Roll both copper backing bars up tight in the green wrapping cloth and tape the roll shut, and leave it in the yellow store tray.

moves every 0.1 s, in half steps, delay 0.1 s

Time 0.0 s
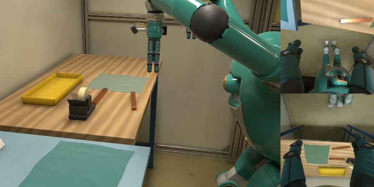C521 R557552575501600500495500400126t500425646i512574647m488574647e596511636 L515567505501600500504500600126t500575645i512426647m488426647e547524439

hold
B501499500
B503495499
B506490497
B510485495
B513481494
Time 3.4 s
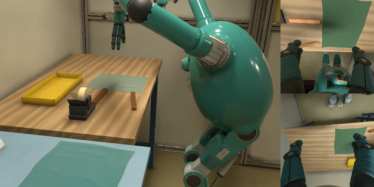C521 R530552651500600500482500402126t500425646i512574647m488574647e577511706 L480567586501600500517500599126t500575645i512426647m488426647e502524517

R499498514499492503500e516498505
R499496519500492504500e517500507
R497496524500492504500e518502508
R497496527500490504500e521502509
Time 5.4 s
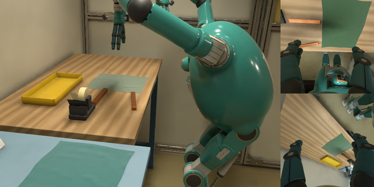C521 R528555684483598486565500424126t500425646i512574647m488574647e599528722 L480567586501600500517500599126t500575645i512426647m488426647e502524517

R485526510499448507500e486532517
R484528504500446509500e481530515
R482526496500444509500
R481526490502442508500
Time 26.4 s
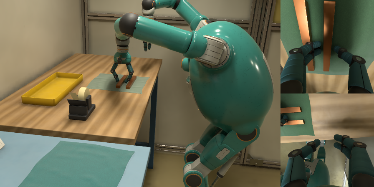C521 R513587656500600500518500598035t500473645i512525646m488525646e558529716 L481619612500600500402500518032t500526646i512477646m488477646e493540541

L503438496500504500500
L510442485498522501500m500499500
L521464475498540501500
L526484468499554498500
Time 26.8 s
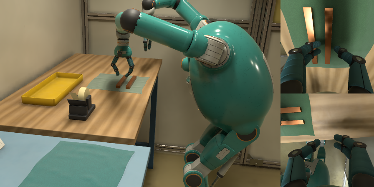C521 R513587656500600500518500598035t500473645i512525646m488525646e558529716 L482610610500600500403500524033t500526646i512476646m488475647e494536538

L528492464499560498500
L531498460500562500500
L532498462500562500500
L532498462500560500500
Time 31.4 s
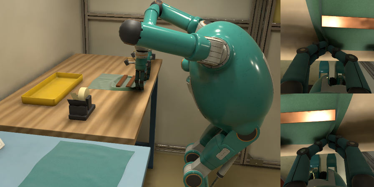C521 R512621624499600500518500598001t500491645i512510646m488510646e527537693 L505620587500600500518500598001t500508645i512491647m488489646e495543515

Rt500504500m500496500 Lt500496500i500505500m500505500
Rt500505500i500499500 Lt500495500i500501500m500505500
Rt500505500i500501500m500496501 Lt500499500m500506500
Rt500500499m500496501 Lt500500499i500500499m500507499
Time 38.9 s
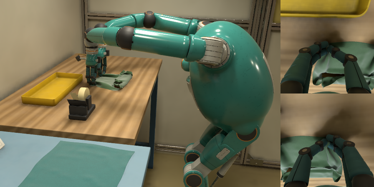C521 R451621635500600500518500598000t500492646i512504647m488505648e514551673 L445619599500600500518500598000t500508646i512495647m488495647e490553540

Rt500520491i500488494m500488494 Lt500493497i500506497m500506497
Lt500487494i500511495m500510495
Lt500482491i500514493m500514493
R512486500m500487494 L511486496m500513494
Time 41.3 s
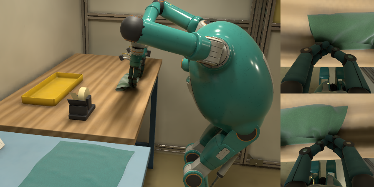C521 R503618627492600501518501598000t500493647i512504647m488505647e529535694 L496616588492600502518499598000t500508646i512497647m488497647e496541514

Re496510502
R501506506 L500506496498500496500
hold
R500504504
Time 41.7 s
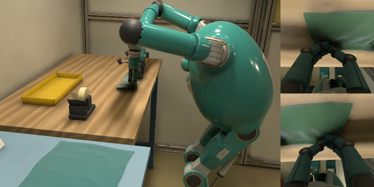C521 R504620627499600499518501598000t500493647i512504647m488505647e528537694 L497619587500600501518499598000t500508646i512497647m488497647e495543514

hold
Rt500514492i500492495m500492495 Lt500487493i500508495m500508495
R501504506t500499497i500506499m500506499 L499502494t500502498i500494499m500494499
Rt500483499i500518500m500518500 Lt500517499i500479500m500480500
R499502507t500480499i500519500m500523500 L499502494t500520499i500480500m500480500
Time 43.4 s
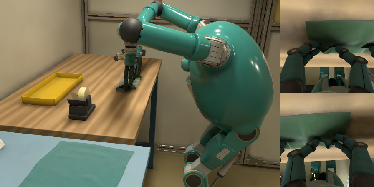C521 R498618627500600500518500598040t500471645i512528646m488528646e526538692 L491616590500600500518500598040t500530645i512472647m488472647e494543517

R499522498 L499522503
R502514499 L502514499
R508508498 L508508498
R517504498 L516506496
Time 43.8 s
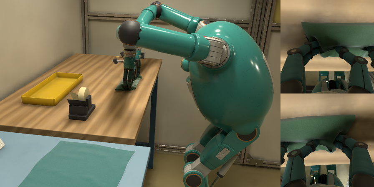C521 R498621627500600501518500598040t500471645i512528646m488528646e525539692 L491619590500600500518500598040t500530645i512473646m488472647e494545517

R525504495 L525504495e503490501
R529504495i500500501e503492501 L531504494e503488496
R534502495e504490500 L536502494i500499500e503498496
R538502495 L537502493m500498501e502500495
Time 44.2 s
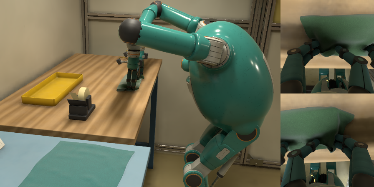C521 R503621626499600501518499598040t500471645i512528646m488528646e526538692 L496620589500600500518500598040t500530645i512472647m488473646e494543517

R540504494 L539502492e503494496
R542504493 L539502492e503494496
R542500493 L539498492
R542494493 L539494492
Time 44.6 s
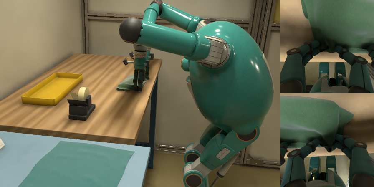C521 R511621624499600501518499598039t500471645i512527646m488528646e527536692 L504620588500600500518500598040t500529645i512472646m488472647e495542516

R533476498i500501501 L531474494
R521450500i500501500 L519450494
R512454500 L509454495m500500499
R505478502i500500499 L505478497
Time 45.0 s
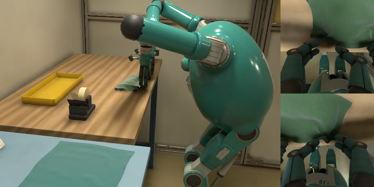C521 R517614623499600500518500598040t500471645i512528647m488528646e529533693 L510613586499600500518500598041t500529645i512472646m488471647e496539515

hold
hold
hold
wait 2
R500496500t500499500i500501500m500501500 L497492499
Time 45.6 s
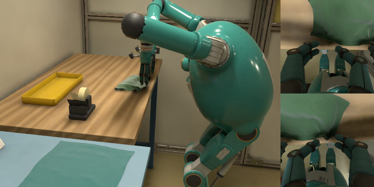C521 R517613624500600500518500598040t500471645i512528646m488528646e530532693 L510611586500600500518500598041t500529645i512472646m488472646e497537514

R496478502499506498500t500490500i500509500m500510500 L480450488t500496500i500505500m500504500
R494460506500512500500t500486500i500514500m500514500 L458404473
R489466513500528500500e518478508 L445392453t500496500e543458440
R484484516500544500500e516486512 L438406433t500499500i500501500m500501500
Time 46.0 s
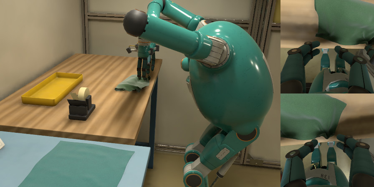C521 R517608624500600500522500598054t500464645i512534646m488535646e531530694 L506601583500600500518500598035t500527645i512475646m488474646e500533509

R481498520500550500500e511494508 L434438413500498500500t500493498i500505499m500505499
R479502520500550500500e510496510 L429466395502498499500t500499500i500501500m500501500
R479500520500552500500 L429482386503498501500t500494499i500505499m500504500
R479498520500552500500 L429488384503498501500t500500501i500500501m500500501
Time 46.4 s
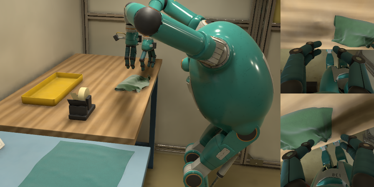C521 R513607628500600500554500584067t500457645i512542646m488541646e534528697 L492586566501600502517498598027t500522644i512478646m488477646e510531492

R482500521500550500500 L431492383t500502501i500498501
R480500522500550500500 L429490384502500499500
R479500520500552500500 L429490384503498501500i500498500
R479500520500552500500e510494506 L429490384e527506474
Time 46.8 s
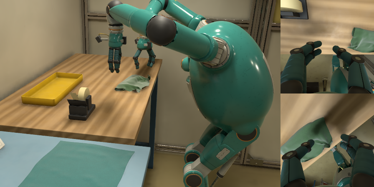C521 R509606633500600500581500558068t500457645i512542646m488542646e536528699 L477584541501600505516495599029t500523645i512478647m488477646e520536479

R479500520500550500500e510492506 L429490384501498502500e516506484
R480500522500550500500e508496507 L430488385502500499500e506506494
R480500522499550498500e507498505 L429490384502500499500e494508501
R479500520500550500500 L430490385501498502500e487502509
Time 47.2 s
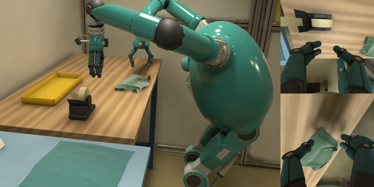C521 R504606637500600500597500523068t500457645i512542646m488542646e538527700 L462582516502600507515492599030t500524645i512477647m488477647e524538475

R481498520500548500500 L433492391501498502500
R483500519500546500500 L437490398
R487500514500532500500 L455492431500500500500
L480498472
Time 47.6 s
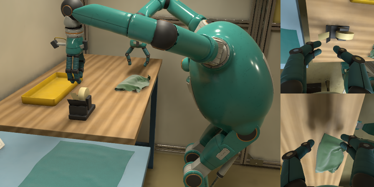C521 R500606641500600500599500487068t500457645i512542646m488542646e540526702 L447579493501599510514490598030t500524645i512477647m488477647e519539479

hold
hold
hold
hold
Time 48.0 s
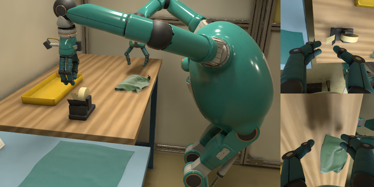C521 R500606642500600500598500482068t500457645i512542646m488542646e540527702 L445579489502599510514490598030t500524645i512477647m488477647e516539481

L499516494524498498500
L500534488549496494500
L502542487555496493500
L500542496547498495500
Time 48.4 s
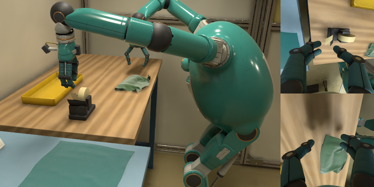C521 R500606642500600500598500482068t500457645i512542646m488542646e540527702 L445582488503596527512473595030t500524645i512477647m488477647e515542480

L501540506528498496500
L503538514
L503534519
L503534519
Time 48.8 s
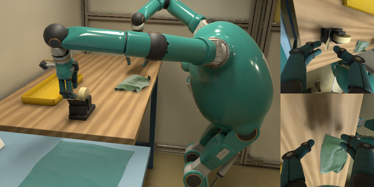C521 R500606642500600500598500482068t500457645i512542646m488542646e540527702 L445591490506588547510452587030t500524645i512477647m488477647e514549480

L501522511
L501508502501500502500
hold
hold
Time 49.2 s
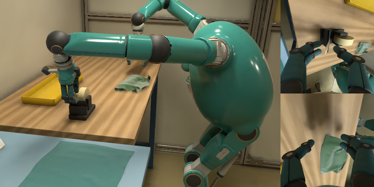C521 R500606642500600500598500482068t500457645i512542646m488542646e540527702 L445595492506588547510452587030t500524645i512477647m488477647e515550478

Lt500496500i500504500m500504500
Lt500495500i500505500m500505500
Lt500495500i500505500m500505500
Lt500495500i500505500m500505500
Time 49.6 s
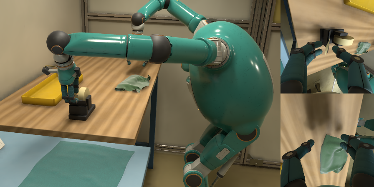C521 R500606642500600500598500482068t500457645i512542646m488542646e540527702 L446595492505588548510452587023t500521645i512480647m488481647e516550477

Lt500495500i500505500m500505500
Lt500495500i500505500m500505500
Lt500495500i500505500m500505500
Lt500495500i500505500m500505500
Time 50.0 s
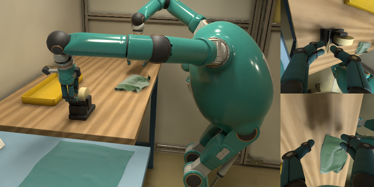C521 R500606642500600500598500482068t500457645i512542646m488542646e540527702 L446595492505588548510452587012t500515645i512486647m488486647e516550477

Lt500495500i500505500m500505500
Lt500495500i500505500m500505500
Lt500495500i500505500m500505500
Lt500495500i500505500m500505500
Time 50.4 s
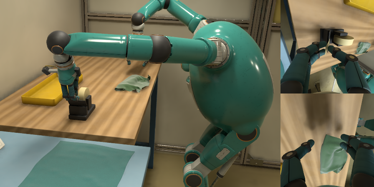C521 R500606642500600500598500482068t500457645i512542646m488542646e540527702 L446595492505588548510452587001t500509645i512491647m488492647e516550477

Lt500495500i500505500m500505500
Lt500495500i500506500m500506500
Lt500495500i500506500
Lt500494498i500505498m500505498
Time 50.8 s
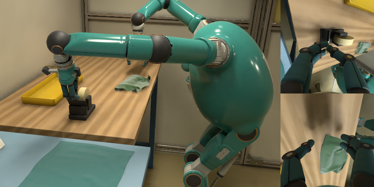C521 R500606642500600500598500482068t500457645i512542646m488542646e540527702 L446595492505588548510452587000t500506646i512495648m488495648e516550477

Lt500488494i500510495m500510495
Lt500483491i500514493m500514493
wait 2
L500490496
L498480492
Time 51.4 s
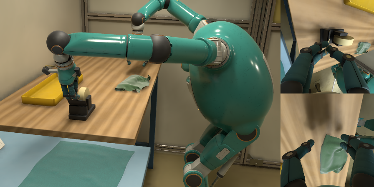C521 R500606642500600500598500482068t500457645i512542646m488542646e540527702 L445595492505588548510452587000t500504646i512495648m488498647e516550477

L498472488
L499464482
L500458479
L497458481
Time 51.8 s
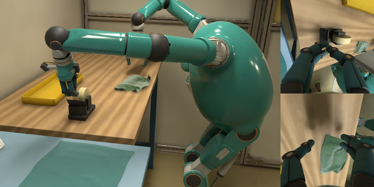C521 R500606642500600500598500482068t500457645i512542646m488542646e540526702 L445590490505588548510452587000t500504646i512496648m488498647e514548480

L497472490
hold
hold
hold
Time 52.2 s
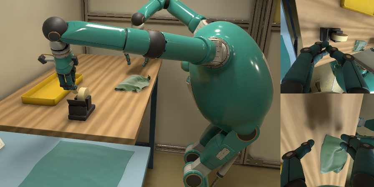C521 R500606642500600500598500482068t500457645i512542646m488542646e540527702 L445585488505588548511452587000t500504646i512496648m488498647e512547482

hold
hold
hold
hold
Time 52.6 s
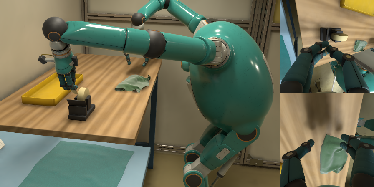C521 R500606642500600500598500482068t500457645i512542646m488542646e540527702 L445585488505588548511452587000t500504646i512496648m488498647e512547482

hold
L502464504t500486493i500512494m500510495
L505432509499500498500t500487494i500511495m500509496
L511444524495494498500t500488494i500510495
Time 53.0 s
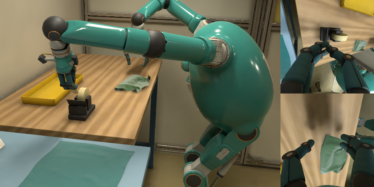C521 R500606642500600500598500482068t500457645i512542646m488542646e540527702 L445582488505588548511452587000t500504646i512496648m488498647e511546483

L517476539492490498500t500489495i500510496m500508497
L521492543492486498500i500509496
L520494546492486498500t500490495m500507497e538484470
L522492549492486498500
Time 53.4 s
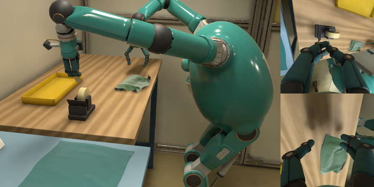C521 R500606642500600500598500482068t500457645i512542646m488542646e540527702 L448574495504590543504457590000t500504646i512496648m488498647e517542478

L531494570489482497500t500490496
L541498592485474497500
L549498610482470496500i500508496m500506497
L555498621480468493500t500491496
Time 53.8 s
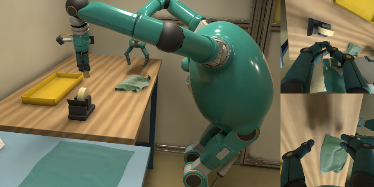C521 R500606642500600500598500482068t500457645i512542646m488542646e540527702 L456574512499594533487467594000t500504646i512495648m488498647e526538473

L557500624478466494500
L555500625478466494500e472476531
L557500624478466494500e458468548
L556500622478464494500e448468563
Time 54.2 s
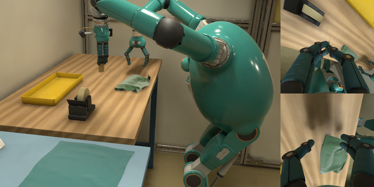C521 R500606642500600500598500482068t500457645i512542646m488542646e540527702 L467574534497598518466482592000t500504646i512495648m488498647e523535476

L556508620480464493500e445470574
L558518614483464493500e447472579
L559526604492462498500e460478568
L558534594499460503500e472484552
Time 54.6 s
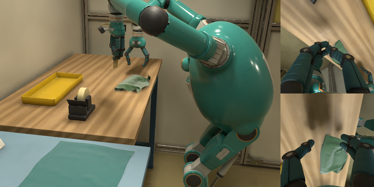C521 R500606642500600500598500482068t500457645i512542646m488542646e540526702 L481576562499600501441499580000t500504646i512495648m488499647e510528495

L559542584505460504500e478488546
L559548579506460506500
L559550579506460506500
L559550579506460506500
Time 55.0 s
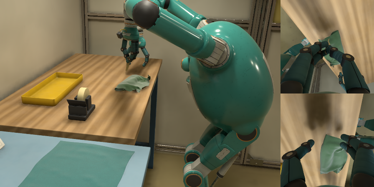C521 R500606642500600500598500482068t500457645i512542646m488542646e540527702 L492584578495600501422495563000t500504646i512495648m488499647e506526503

L559550579506462506500
L558550577506462506500e480488588
L558550577506460506500e486486599
L559548579506460506500e491490608
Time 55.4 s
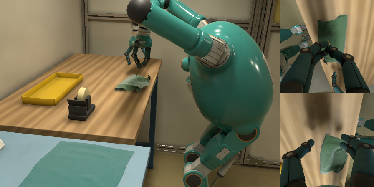C521 R500606642500600500598500482068t500457645i512542646m488542646e540526702 L506596597488599502407488535000t500504646i512495648m488499647e501523526

R500500500 L545536557505470504500e497494582
L521516525
hold
hold
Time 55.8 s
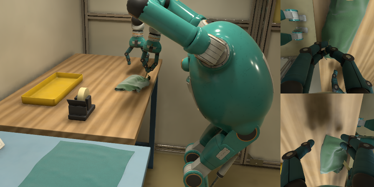C521 R500606642500600500598500482068t500457645i512542646m488542646e540526702 L514603607485599502403485518000t500504646i512495648m488499647e500522538

L498500501502500499500
hold
hold
L498522492501500511500
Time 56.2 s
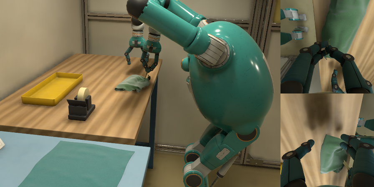C521 R500606642500600500598500482068t500457645i512542646m488542646e540526702 L514603607486599503403485518000t500504646i512494648m488499647e500522537

L499540485502500517500
L507540487502500508500
L512532493499500494500
L514528497497500486500
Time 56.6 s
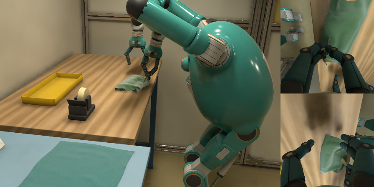C521 R500606642500600500598500482068t500457645i512542646m488542646e540526702 L514609605479598504404478517000t500504646i512494648m488499647e500524538

L514526497498500483500
L512524498497500479500
L512522498495500475500
L511520499495500471500
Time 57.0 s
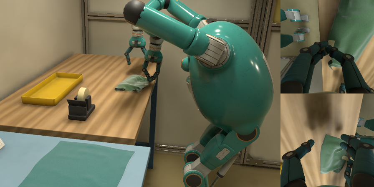C521 R500606642500600500598500482068t500457645i512542646m488542646e540526702 L517615604491600502402491518000t500504646i512495648m488499647e497529538

L508518498495500471500
L502512499497500481500
hold
L501500502
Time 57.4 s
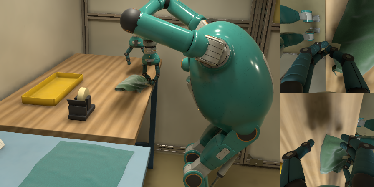C521 R500606642500600500598500482068t500457645i512542646m488542646e540526702 L519618603510599498402510518000t500504646i512495648m488499647e494536536

hold
hold
hold
Lt500497497i500504497m500500498
Lt500507499i500494499m500491500
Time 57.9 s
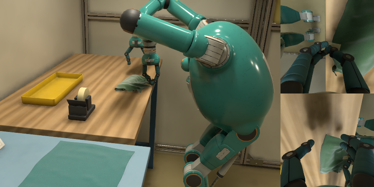C521 R500606642500600500598500482068t500457645i512542646m488542646e540526702 L519618604510599498402510518000t500504646i512495648m488499647e494536537

Lt500513499i500488499m500484500
Lt500515500i500487500m500483501
Lt500511500m500488500
Lt500505500m500495500
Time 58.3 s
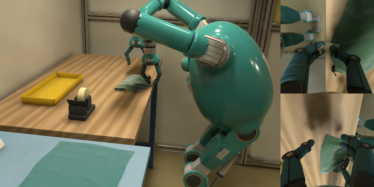C521 R500606642500600500598500482068t500457645i512542646m488542646e540526702 L519618604510600498402510518015t500516645i512484647m488485647e494536537

hold
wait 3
L500500500499500498500
L497500499
L496500500501500497500
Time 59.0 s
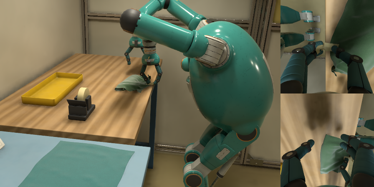C521 R500606642500600500598500482068t500457645i512542646m488542646e540526702 L519618604510599498402510518020t500519645i512482647m488482646e494536537

L496500500501500497500
L496500500498500496500
L496500502m500501500
L496500502501500497500
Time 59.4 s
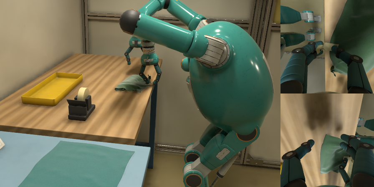C521 R500606642500600500598500482068t500457645i512542646m488542646e540526702 L518618604513599497402513518021t500519645i512482647m488482646e494537536

L496502500501500497500
L497504499
L500508500i500501500m500499500
L500508500
